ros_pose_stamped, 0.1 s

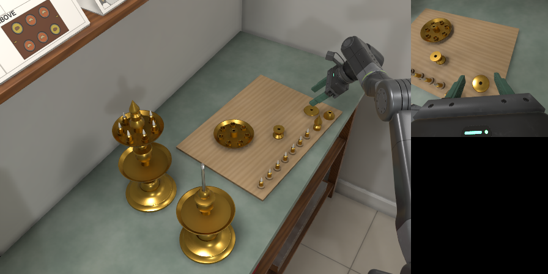R 425 -684 887, 64 6 -77, 9 -100 -1, 67. Base. Camera 346 550 1912, 26 -65 -72, -94 -34 -4
pose: {position: {x: 0.4254, y: -0.6841, z: 0.8869}, orientation: {x: -0.939, y: -0.040, z: -0.340, w: 0.017}}
gripper: {position: 0.0668}
base: {forward: 0.0000, left: 0.0000, turn_left: 0.000}

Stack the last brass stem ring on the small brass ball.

pose: {position: {x: 0.4256, y: -0.6839, z: 0.8751}, orientation: {x: -0.939, y: -0.040, z: -0.340, w: 0.017}}
base: {forward: 0.0000, left: -0.0001, turn_left: 0.000}
